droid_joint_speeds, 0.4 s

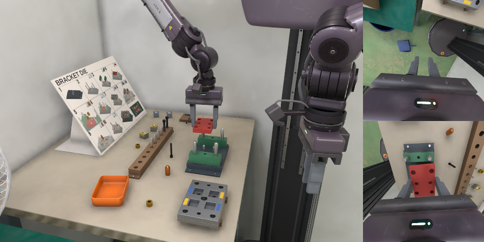R joints 8 85 -90 136 -12 -50 74, 90 -252 133, -1 1 -100, 42 -91 -1, 58. L joints 87 37 -124 124 -60 -22 112, 298 139 186, 1 0 -100, -86 -50 0, 24. Torso joints 909. Camera 841 251 531, -72 -57 -39, -62 79 -1

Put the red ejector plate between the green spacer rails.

[0.07, -0.39, -0.31, -0.41, 0.35, 0.00, -0.09, 0.56, 0.01, 0.00, 0.00, 0.01, -0.01, 0.01, 0.00, 0.78, -0.003]
